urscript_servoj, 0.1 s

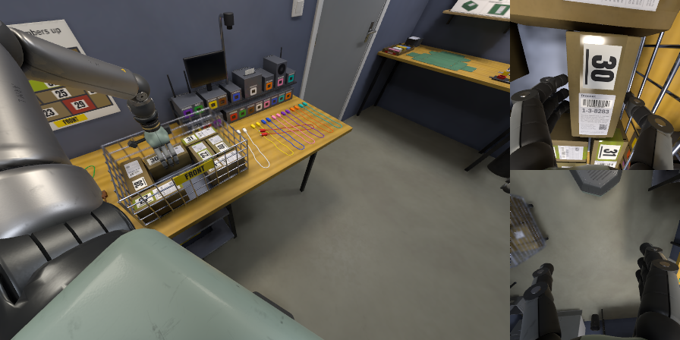R joints 165 39 -141 108 -83 51 75, 439 -304 395, 0 0 -100, 48 88 0, 126, tips 0 -75 145, 23 74 147, 0 74 147, -23 74 147. L joints -31 123 -11 90 -44 27 -6, 423 627 77, -1 1 -100, 40 92 1, 82, tips 0 52 145, 23 -47 146, 0 -48 147, -23 -48 147. Torso joints 692. Base. Head 29 49. Camera 122 39 616, 58 32 -75, 48 -88 0
servoj([2.8749, 0.6747, -2.4602, 1.8906, -1.4567, 0.8818, 1.3162]) # right
rq_move(0) # right
set_thumb([0.000, -0.075, 0.145]) # right
set_index([0.023, 0.074, 0.147]) # right
set_middle([0.000, 0.074, 0.147]) # right
set_ring([-0.023, 0.074, 0.147]) # right
servoj([-0.5425, 2.1396, -0.1942, 1.5654, -0.7664, 0.4709, -0.0976]) # left
rq_move(89) # left
set_thumb([0.000, 0.052, 0.145]) # left
set_index([0.023, -0.047, 0.146]) # left
set_middle([0.000, -0.048, 0.147]) # left
set_ring([-0.023, -0.048, 0.147]) # left
set_torso([0.692])
set_base([0.000, 0.000, 0.0000])
set_head([0.5000, 0.8492])

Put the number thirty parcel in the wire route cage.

servoj([2.8760, 0.6756, -2.4606, 1.8915, -1.4573, 0.8818, 1.3158]) # right
servoj([-0.4852, 2.1428, -0.2234, 1.6167, -0.7682, 0.4056, -0.0918]) # left
set_thumb([0.000, 0.050, 0.145]) # left
set_index([0.023, -0.049, 0.146]) # left
set_middle([0.000, -0.049, 0.147]) # left
set_ring([-0.023, -0.049, 0.147]) # left
set_base([0.000, 0.000, -0.0002])
